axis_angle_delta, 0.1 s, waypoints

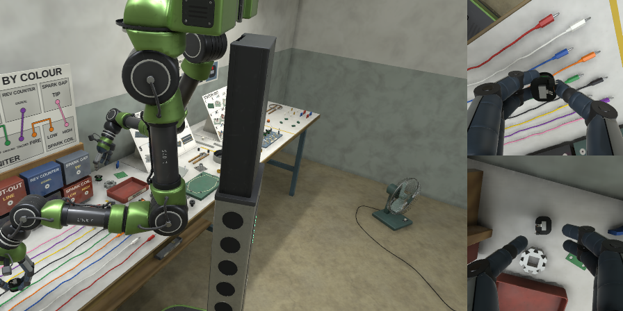R 590 -378 87, 27 0 -96, 0 -100 0, 44, tips 0 -31 145, 12 30 146, -12 31 147. L 429 363 122, 0 0 -100, 81 59 0, 15, tips 0 16 144, 12 -15 146, -12 -15 145. Base. Camera -218 955 914, 12 -89 -45, -98 -18 9

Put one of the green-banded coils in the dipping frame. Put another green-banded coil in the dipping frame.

right position: 0.7 0.2 -1.9; rotation: 0.33 -0.06 -0.94 1.0; gripper: 3.9; thumb: 0.0 0.3 -0.1; index: 0.0 -0.3 0.0; middle: 0.0 -0.3 -0.1
left position: 0.0 0.0 0.0; gripper: 0.0; thumb: 0.0 -0.9 -0.3; index: 0.0 0.7 -0.2; middle: 0.0 0.9 -0.3
base: 0.0 0.1 0.0
